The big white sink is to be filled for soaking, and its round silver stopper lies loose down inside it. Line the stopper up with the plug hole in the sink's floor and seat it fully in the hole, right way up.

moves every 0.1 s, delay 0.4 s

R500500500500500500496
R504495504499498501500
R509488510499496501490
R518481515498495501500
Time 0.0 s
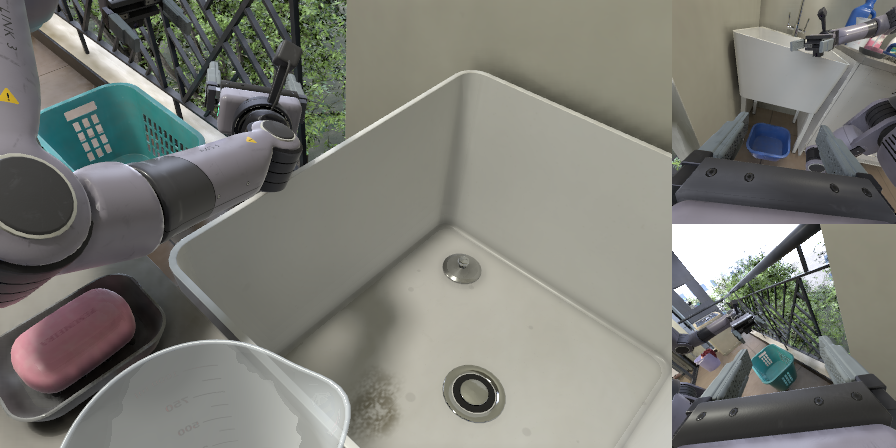C546 R471595414480515597595527516094e450555305 L423609474568530433431495428094e321591480

R525477517496496501482
R534477517494500500500
R542480514493504500492
R549485509493509499500
R554491504493513498494
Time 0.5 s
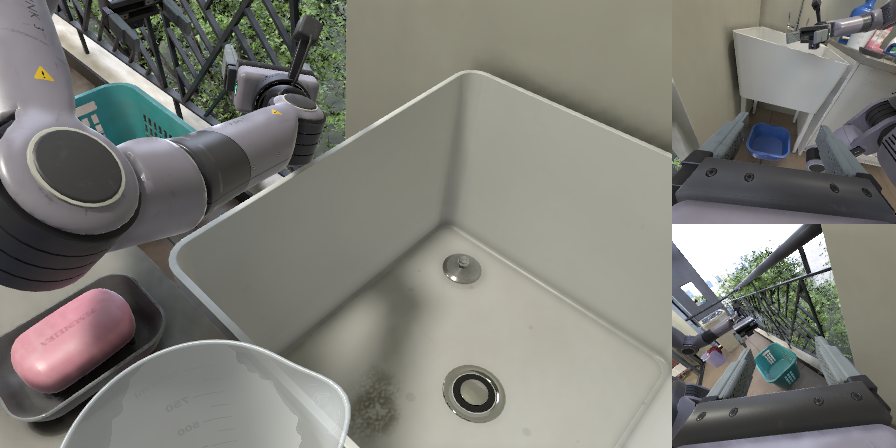C546 R477589419474517595594529521076e458552307 L423609474568530433431495428094e321591480

R556498499493516499500
R557503494494518499494
R556508491494518499500
R555513489494518500494
R554516488494518501500
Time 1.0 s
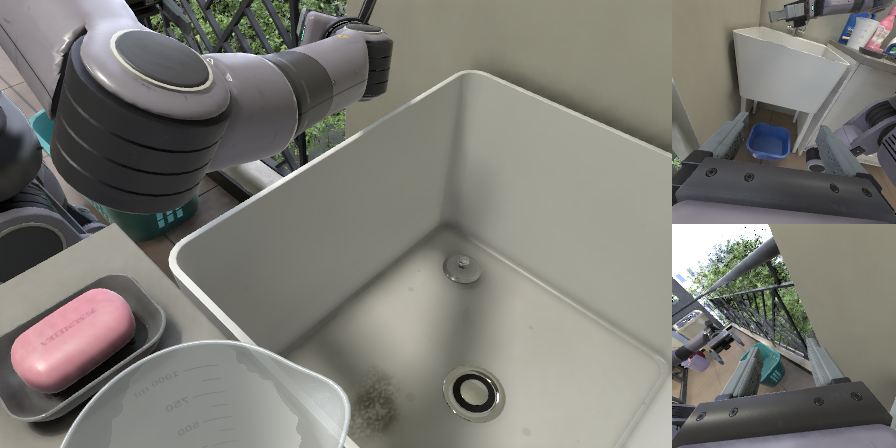C546 R501581424487529595596529504062e474541313 L423609474568530433431495428094e321591480

R553519486494518501495
R551522485494517501500
R549526484494517502500
R546531483492516503500
R541535483491514503500
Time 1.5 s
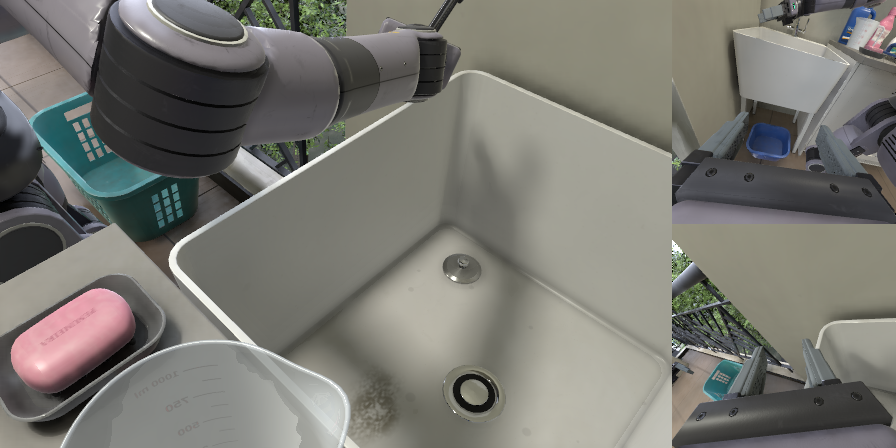C546 R531586419518540590591528470045e479538317 L423609474568530433431495428094e321591480

R536539484489512503500
R530545485486511503500
R519549488484507504500
R507553490481503504500
R497550493480500504500
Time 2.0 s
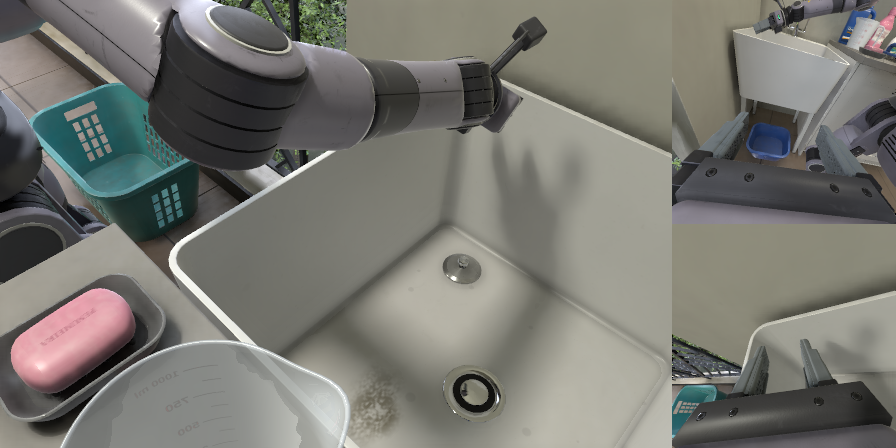C546 R555602411539552576578525442045e484543324 L423609474568530433431495428094e321591480

R490542496481498504500
R486534499484497503500
R486526500487496502500
R490516500491497502500
R495507500
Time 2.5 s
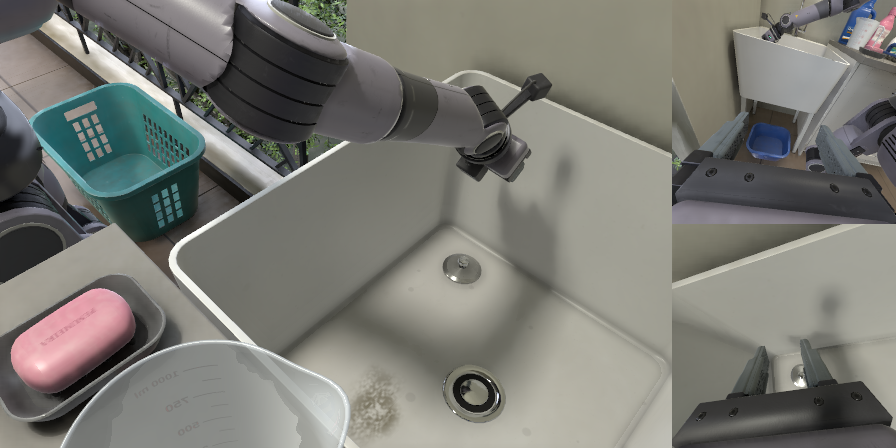C546 R561627406540575552572509431045e490548338 L423609474568530433431495428094e321591480

hold
hold
R499501500 L500501500
R499505500e501502500 L500504500e500505500
R500511500e501509500 L500511500e500512500
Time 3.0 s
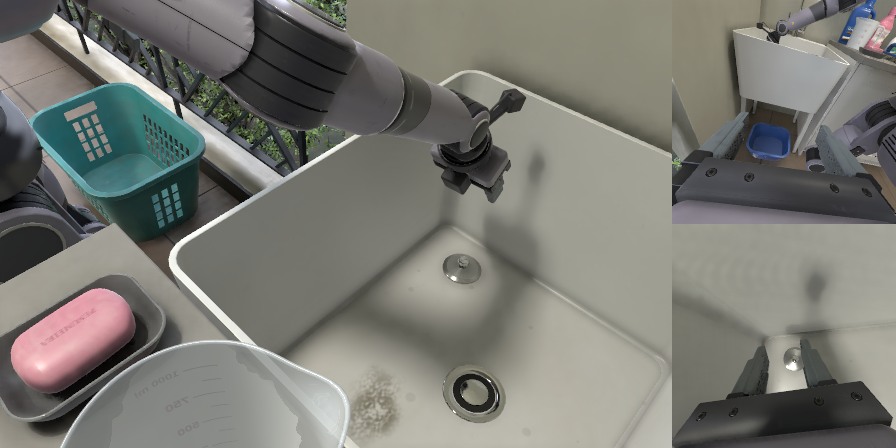C546 R556637406536584540575500434045e492549344 L423609474568530433431495428094e321591480

R501518500e500517500 L500518500e500519500
R501524500e500523501 L500524500e500522500
R500529501e499527503 L500529500e501523499
R500526500e499524502 L500526500e501522499
R500521500e500521500 L500521500e500521500
R500520499e500520499 L500520500e500521500
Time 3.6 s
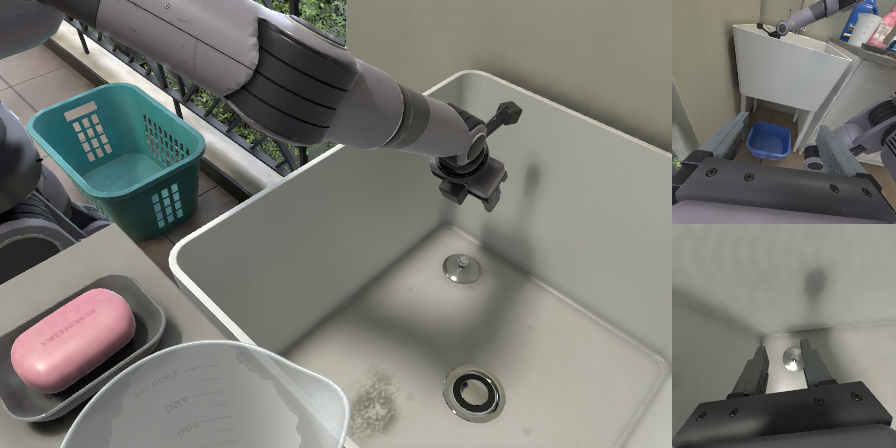C546 R556643405536584540575500434045e492553344 L423615474568530433431495428094e321595480

R500521500e500521500 L500522500e500521500
R500521500e500521500 L500521500e500521500
R500520500e500520499 L500519500e500521500
R500519500e500520499 L500519500e500521501
R500516500e500518497 L500516500e499520501
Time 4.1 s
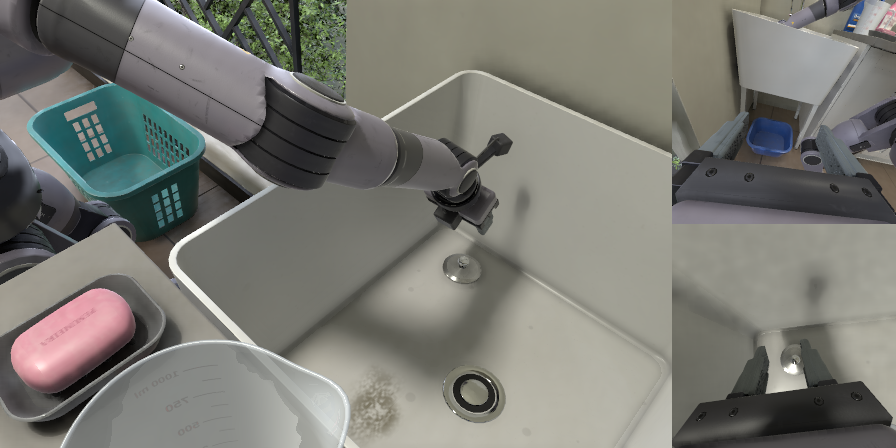C546 R556656406536584541575500434045e492566345 L423628474568530433431495428094e321607480

R500509500e500511497 L500509500e499515501
hold
hold
hold
hold
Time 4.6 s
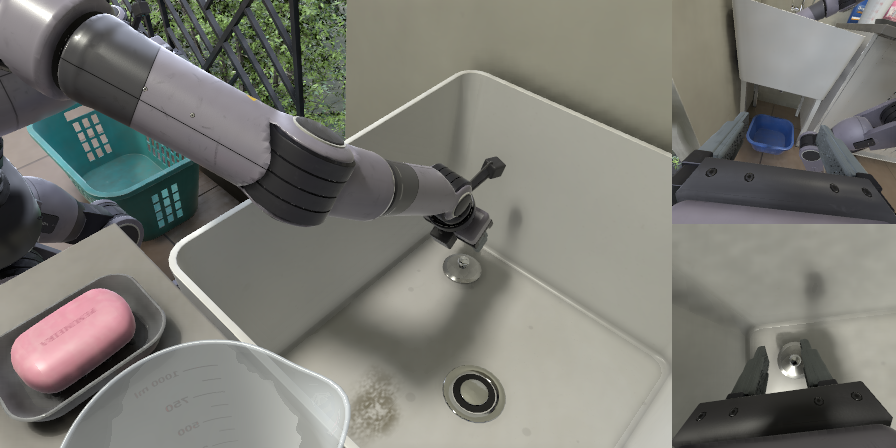C546 R556666406536584540575500434045e492577345 L423638474568530433431495428094e321618480

hold
R502508495
R504516491
R504521492
R503521495500500499491
R501517497
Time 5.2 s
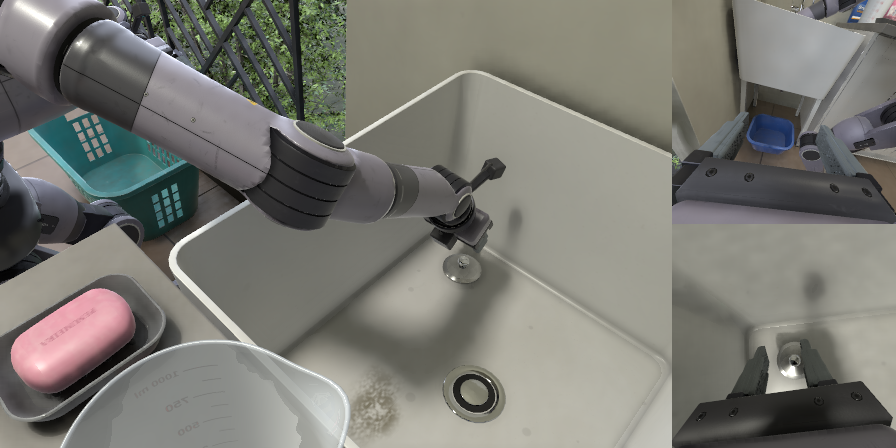C546 R556666406536584541575500434045e492578344 L423638474568530433431495428094e321620480

R500511499
R500505500
hold
hold
R500500499500500500464
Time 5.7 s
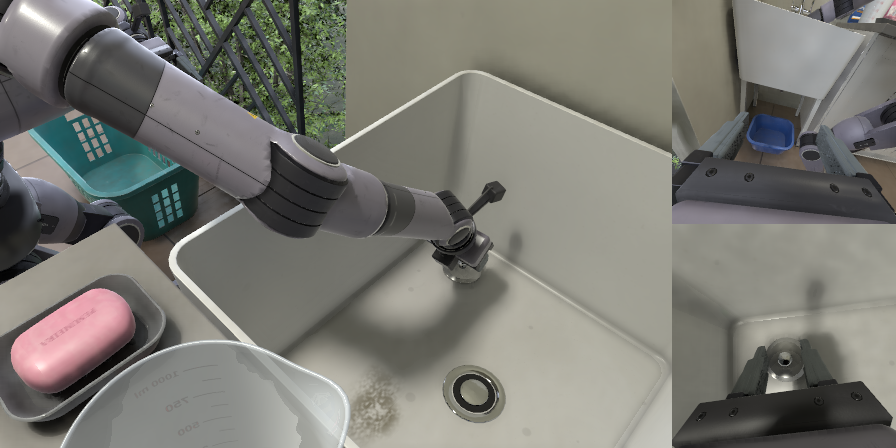C546 R558675402536584541575500434045e491585348 L423638474568530433431495428094e321620480

hold
hold
R500500500
hold
hold
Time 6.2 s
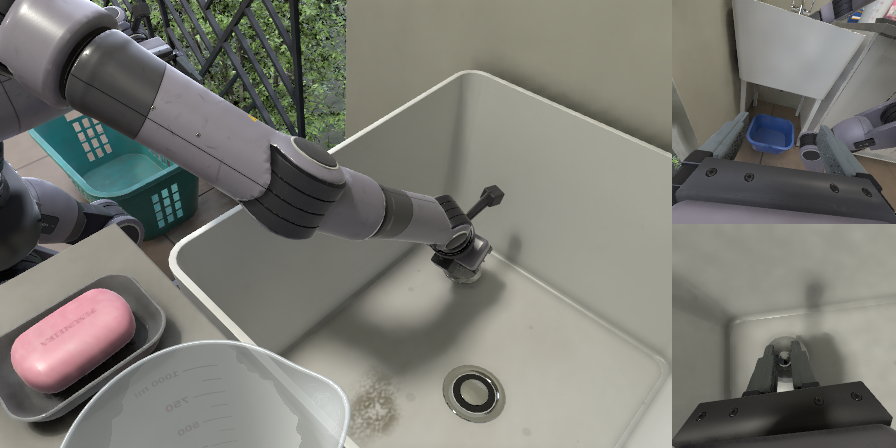C546 R558676402536584541575500434020e490586349 L423638474568530433431495428094e321620480

R500494495500506500500
R500488488500512501500
R498484478500515501500
R497485472500517501500e497483474
R496487464500520500500
R495489454500522500500
R495490446501523500500
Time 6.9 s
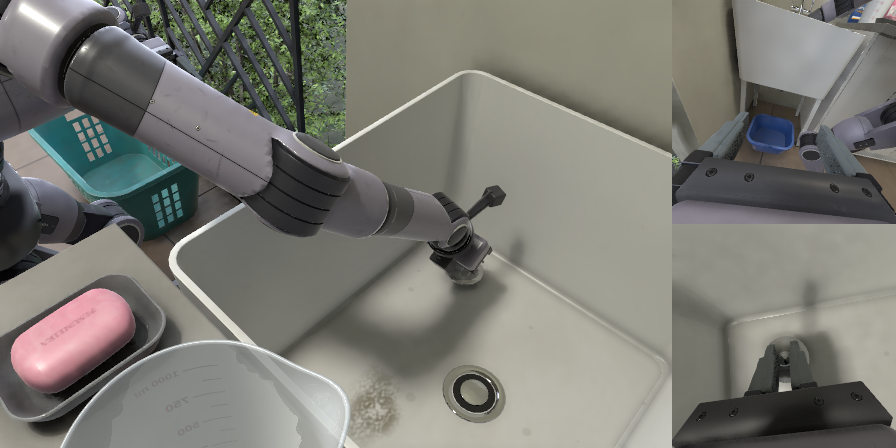C546 R558674400539584537569500428019e491582346 L423638474568530433431495428094e321620480

R495494443500522500500
R494499443500522500500
R493502443500523500500
R493505446500523500500
R494508453500523500500
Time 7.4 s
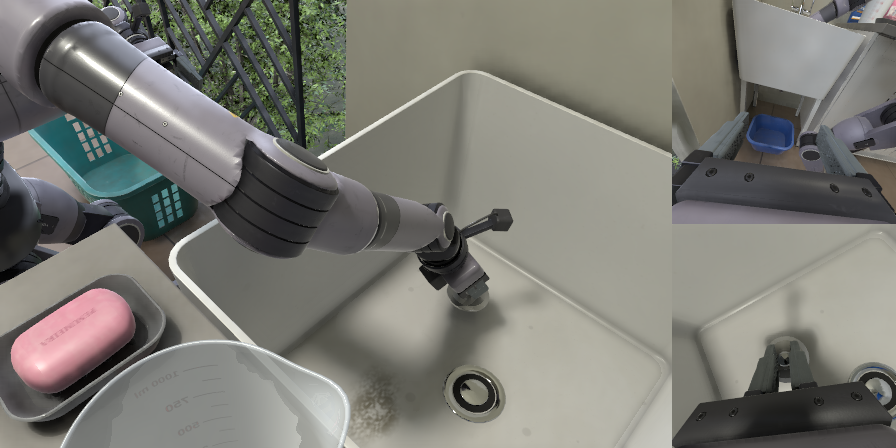C546 R556667378550584521539500408019e488573331 L423638474568530433431495428094e321620480

R496510463500521500500
R496510475500518500500
R497508485500513500500
R499506494
R500504499
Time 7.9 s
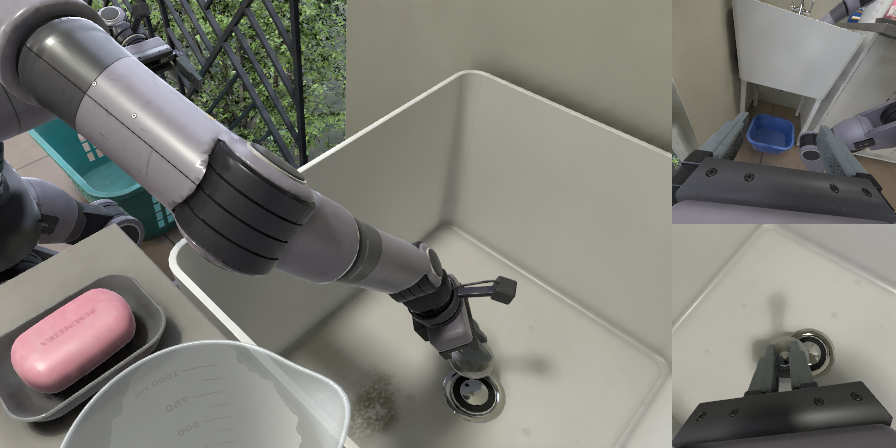C546 R553668349555584499499500400019e484568323 L423638474568530433431495428094e321620480

hold
hold
hold
R504505500
R508510499
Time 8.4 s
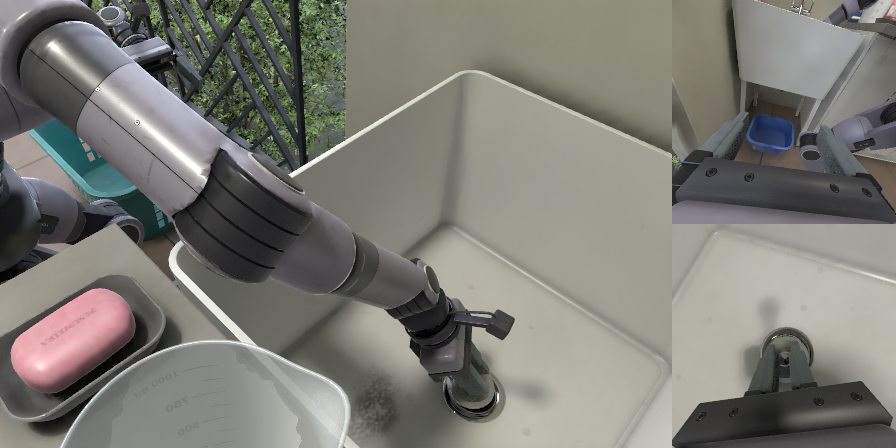C546 R552672342554584489480500402019e483571323 L423638474568530433431495428094e321620480

R506511499
R502509500
R500506500
R500505500
hold
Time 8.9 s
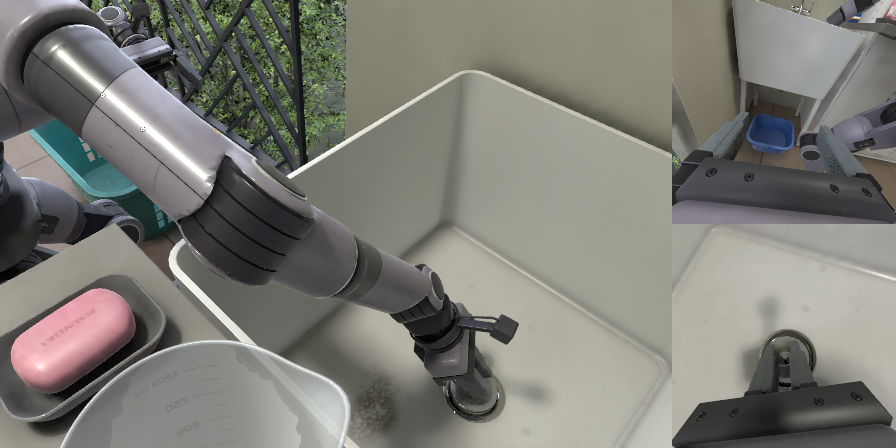C546 R554675342553584489480500402019e484573325 L423638474568530433431495428094e321620480

hold
R500503500500500500510
R500501500500500500509
hold
R500499500500500500508
R498490501 L500500500
R496481501500500500523
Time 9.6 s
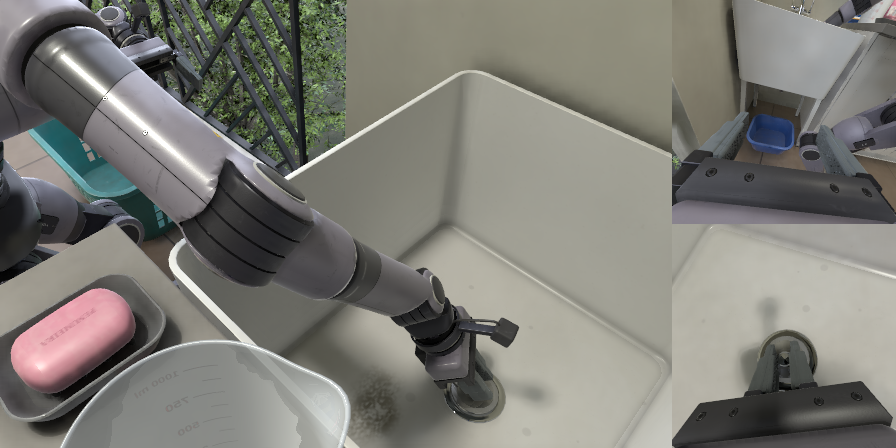C546 R554676342554584489480500402019e484575326 L423638474568530433431495428094e321620480

R493473501
R492468501500500499519
R492461501
R492457502500500499521
R491454502
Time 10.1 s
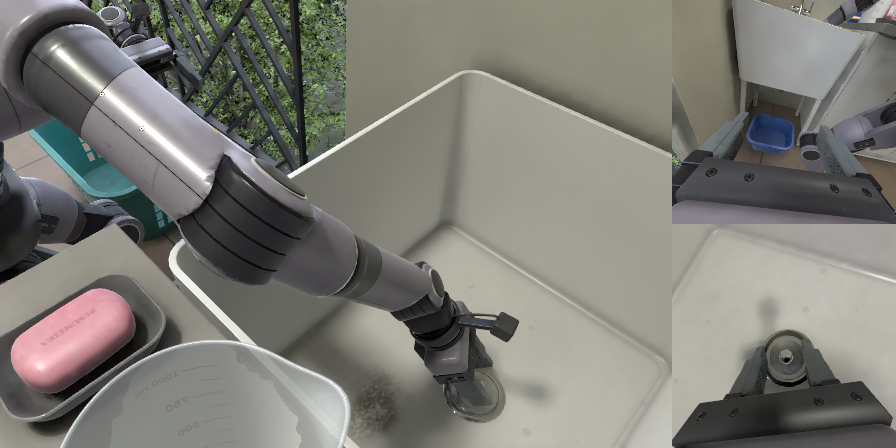C546 R553672342554584489480500402051e484571324 L423638474568530433431495428094e321620480

R491454502500500500503
R491455502
R492458502500500499500e487467492
R493463501e487474493
R495470501
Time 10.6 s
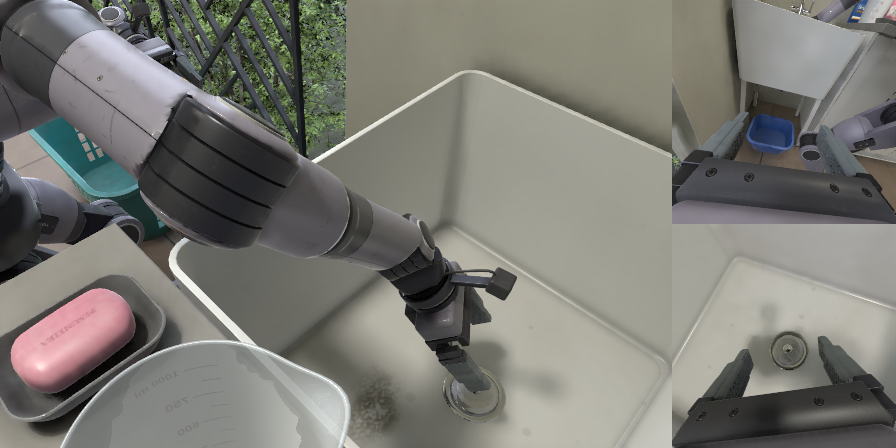C546 R549651343555583489480500402091e482552317 L423638474568530433431495428094e321620480

R497482501
R499494501
hold
hold
hold
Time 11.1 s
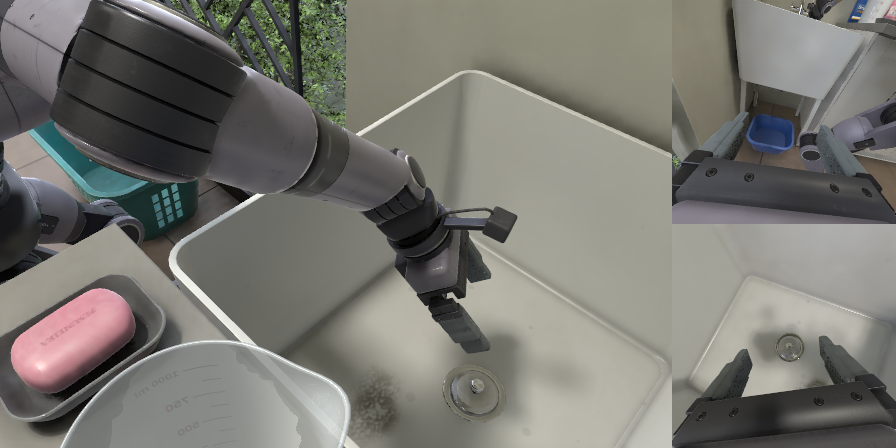C546 R545630344556582489480500402094e476536313 L423638474568530433431495428094e321620480

hold
hold
hold
hold
hold
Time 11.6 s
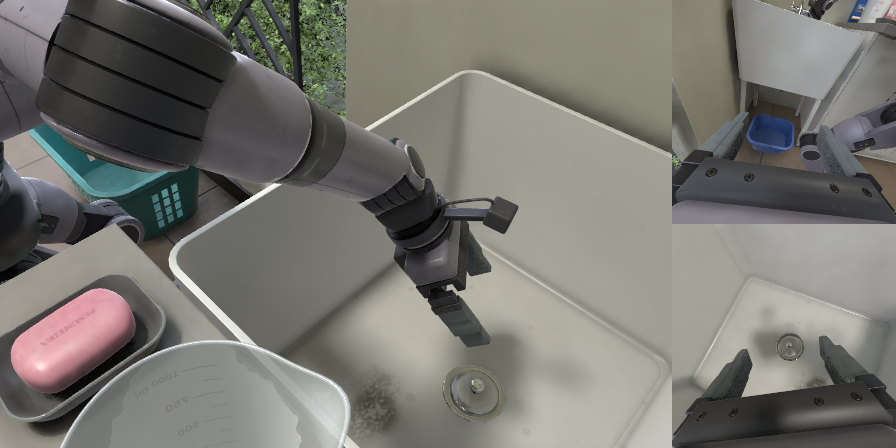C546 R544629344556582489480500402094e475535313 L423638474568530433431495428094e321620480

hold
hold
hold
hold
hold
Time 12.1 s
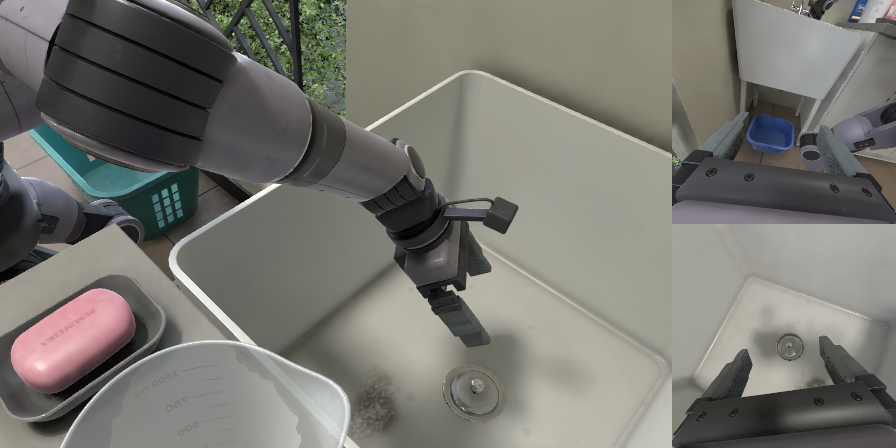C546 R544629344556582489480500402094e475535313 L423638474568530433431495428094e321620480

done
